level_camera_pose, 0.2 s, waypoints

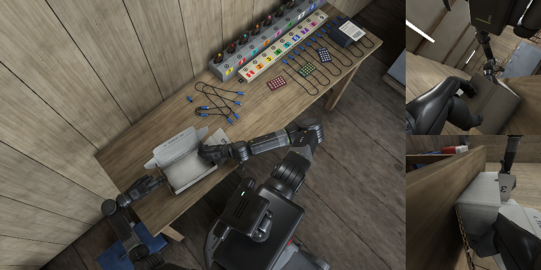R -121 1458 541, -46 60 66, -83 -4 -55, 0, tips 12 39 123, 22 51 125, 7 51 124, -10 43 56, -22 41 51. L -322 1390 364, 54 57 62, -65 75 -11, 44, tips 14 -18 125, 23 -76 126, 7 -76 125, -10 -40 66, -22 -39 59. Base. Camera 1484, -8 92 39, 100 9 0
R470865385454560566417496445000t500500500i500500500m500500500r500500500l500500500 L420847341554557562435575489044t500500500i500500500m500500500r500500500l500500500 B500500500

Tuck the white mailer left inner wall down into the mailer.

R470868386455559567416497446001t509537479i496480490m498484490r500499501l501499500 L425848345554556563434575491044m499500501l500500499
